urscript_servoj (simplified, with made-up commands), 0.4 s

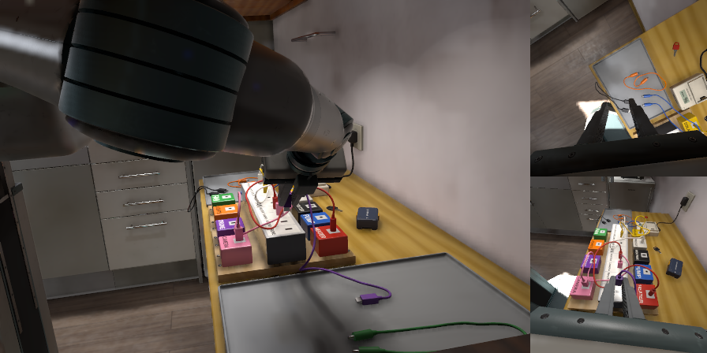R joints 76 58 -97 117 114 -38 -49, 498 -122 146, -2 77 -64, 100 -4 -8, 14. L joints 97 89 -96 127 -89 91 -73, 397 491 213, -1 0 -100, 94 -35 -1, 46. Torso joints 710. Base. Camera 334 -862 400, 16 95 -26, 98 -18 -6
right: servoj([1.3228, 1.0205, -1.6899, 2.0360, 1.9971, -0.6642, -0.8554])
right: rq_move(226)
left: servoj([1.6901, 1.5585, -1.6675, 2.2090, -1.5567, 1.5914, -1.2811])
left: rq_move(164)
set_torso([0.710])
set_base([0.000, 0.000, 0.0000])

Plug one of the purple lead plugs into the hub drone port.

right: servoj([1.2244, 1.0203, -1.6692, 2.0079, 1.9857, -0.6033, -1.0058])
right: rq_move(255)
set_base([0.000, 0.000, 0.0001])
